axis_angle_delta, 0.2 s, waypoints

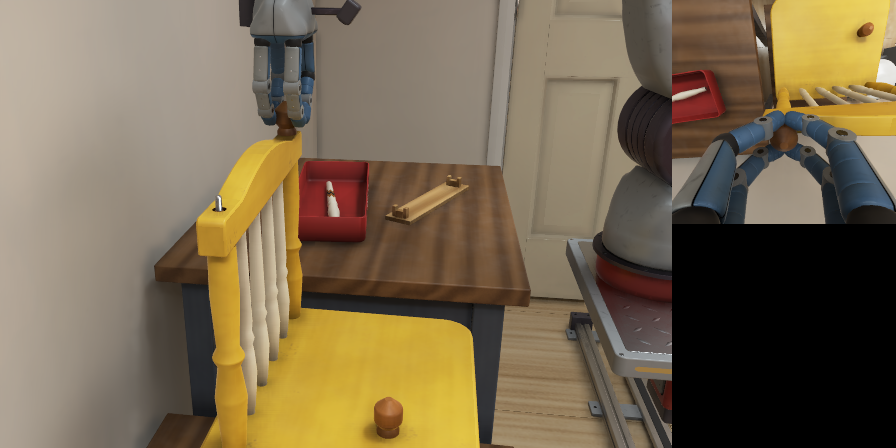R 805 89 1010, 0 1 -100, 4 100 1, 0, tips 20 -6 145, 18 8 146, -18 7 145, -18 -7 145. Base. Camera 619 913 1191, 14 -92 -36, -99 -15 0

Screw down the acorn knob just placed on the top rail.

position: 0.0 0.0 0.1; rotation: 0.00 0.02 -1.00 29.5; thumb: -0.1 1.2 -0.6; index: 0.0 -2.1 -1.1; middle: 0.0 -1.8 -1.0; ring: 0.0 1.8 -1.0
base: 0.0 0.0 0.0
